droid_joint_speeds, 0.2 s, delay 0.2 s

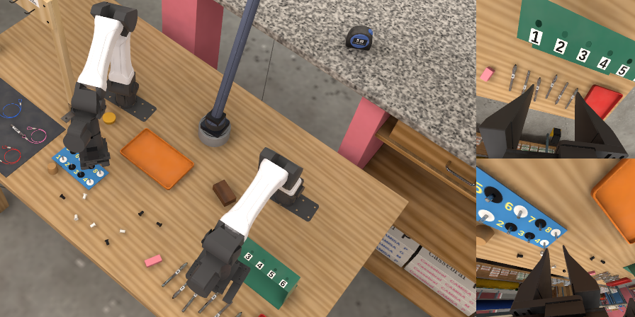R joints 20 -4 123 43 80 -25, 322 -194 59, 23 27 -94, -72 69 2, 26. L joints 1 26 72 83 90 3, 397 295 121, -3 1 -100, -4 100 1, 75. Camera 929 503 1534, -49 -22 -84, -54 84 10

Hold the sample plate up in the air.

[-0.53, 0.00, 0.00, 0.08, -0.20, -0.54, 0.65, 0.00, 0.00, 0.00, 0.00, 0.00, 0.00, 0.00]
